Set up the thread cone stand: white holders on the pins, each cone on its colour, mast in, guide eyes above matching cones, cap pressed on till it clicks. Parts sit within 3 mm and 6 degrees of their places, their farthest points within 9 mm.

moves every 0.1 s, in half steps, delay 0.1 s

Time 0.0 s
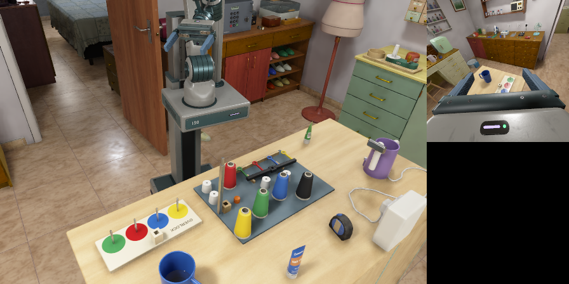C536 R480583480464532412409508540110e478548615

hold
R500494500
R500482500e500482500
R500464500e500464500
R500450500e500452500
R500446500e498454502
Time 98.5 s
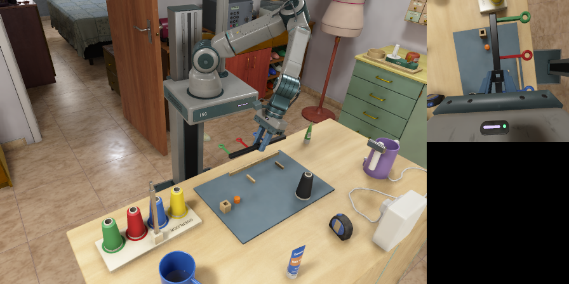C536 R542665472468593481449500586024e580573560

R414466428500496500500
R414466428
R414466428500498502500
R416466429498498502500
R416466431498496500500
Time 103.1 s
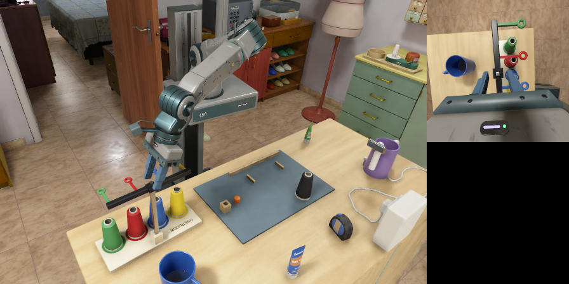C536 R463646407470593478441500581041e529576492

R570460548506474495500e527436556
R584498555508468495500e531442559
R591524560510468495500
R593540562510470495500
R593548564510470495500
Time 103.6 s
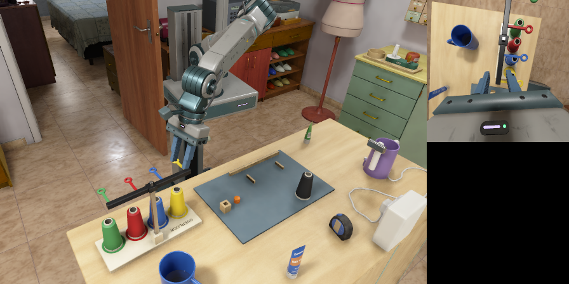C536 R483642420479595478424498565036e537562505

R591550564509470493500
R591552562509470493500
R589552562508472495500
R589556560508472495500
R585564557510470495500
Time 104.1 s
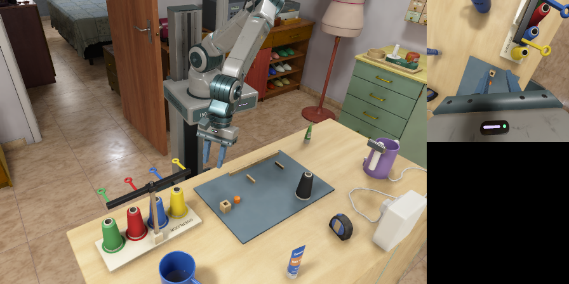C536 R508657437490598481409498541036e545555518

R578574555511468493500
R566582548508472495500
R553584539506480495500
R542586530
R530588521502496498500
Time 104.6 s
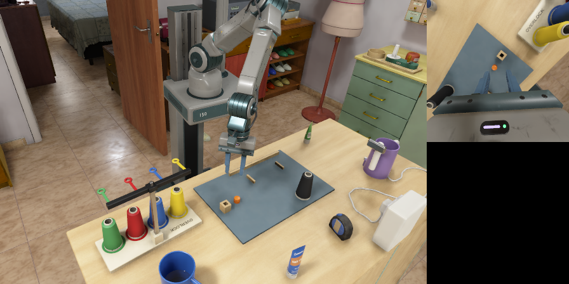C536 R524677448497599486402500522036e548559517

R521590514
R513588509
R508578505
R502558502
R500534500
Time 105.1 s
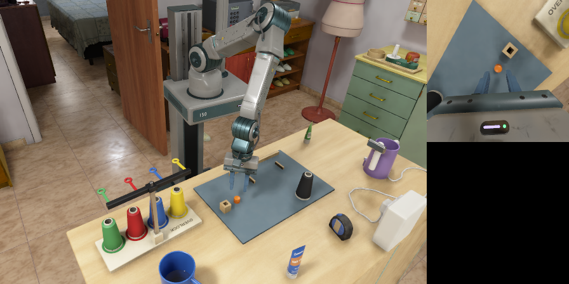C536 R527696451497599487402500521036e550568510

R500516500
hold
hold
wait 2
R500512500
R498526500
